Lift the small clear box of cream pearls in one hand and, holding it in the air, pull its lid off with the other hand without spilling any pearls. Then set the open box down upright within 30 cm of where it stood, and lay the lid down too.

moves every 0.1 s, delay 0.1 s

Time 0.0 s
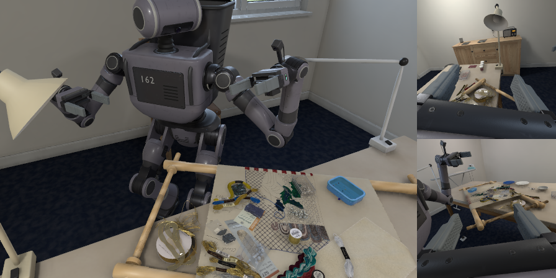C533 R407596449588507454454496411094e354646523 L522569418420508441446533578094e569635465

hold
L501501499501500500500
L503506496504498500500
L506513490509495499500
L511522485516492498500e510495511
L517532480522489498500e515492516
L523539479526486497500e516491517
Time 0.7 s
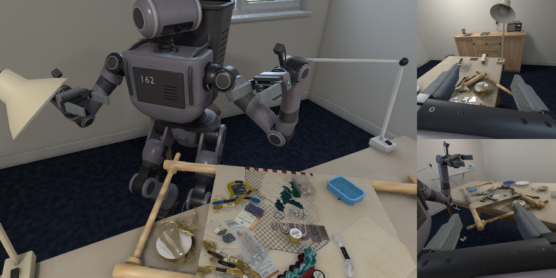C533 R407596449588507454454496411094e354646523 L525574414424517438442524578094e571634468

L528546479529483497500e517488519
L533550481531479496500e519484520
L538553484533476495500e519481519
L541553489532474493500e518478517
L543550495530473492500e516477514
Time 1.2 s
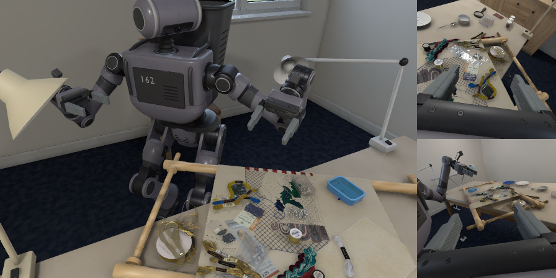C533 R407596449588507454454496411094e354646523 L540598403448556435418490557094e580627477

L543546500527472491500e514476511
L541538503523473491500e511477508
L537532505520476490500e509478505
L532526506516479491500e507481502
L526519506512483492500e505485501
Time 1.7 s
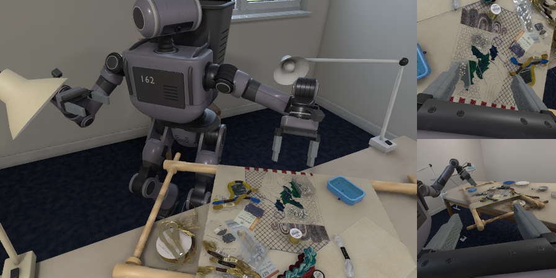C533 R407596449588507454454496411094e354646524 L562621402488588454401489506094e587615483

L520513505508487493500e503489500
L512507504505492496500
L505504502503496498500
hold
hold
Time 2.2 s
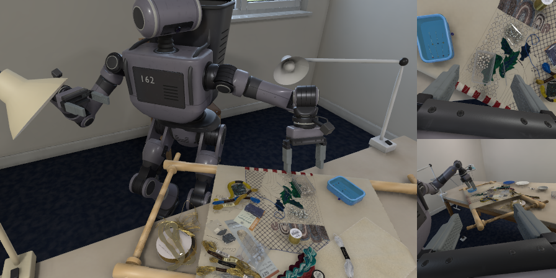C533 R407596449588507454454496411094e354646524 L571627404505594467401500484094e589610483

L502507497499501500484
L504515493499502500469
L505523492
L504525493500501500470
L502522496
